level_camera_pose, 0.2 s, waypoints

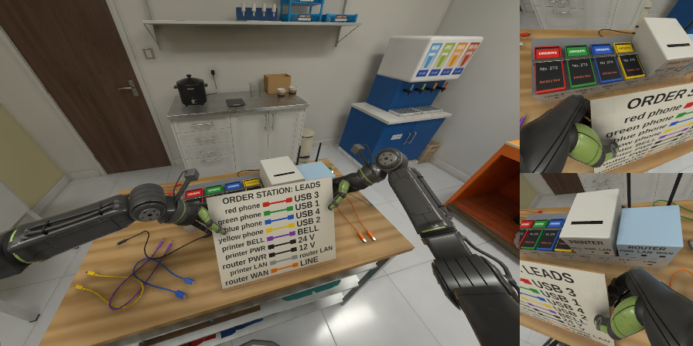R 232 455 391, -55 65 -52, -21 50 84, 22, tips 15 27 125, 21 64 126, 4 64 125, -12 65 122, -27 64 109. L -115 460 303, 71 67 -22, 21 -49 -84, 23, tips 15 -27 125, 21 -63 125, 4 -66 125, -12 -64 122, -28 -65 109. Base. Head 4 39. Camera 630, 0 63 78, 100 0 0
R558614348445565448479550584022t500500500i500500500m500500500r500500500l500500500 L471615326571567478521451416023t500500500i500500500m500500500r500500500l500500500 B500500500 E500500

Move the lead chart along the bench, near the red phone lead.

R558614348445565448479550584013t500505500i500495500m500495500r500495500l500496500 L471615326571567478521451416015t500495500i500505500m500504500r500505500l500505500
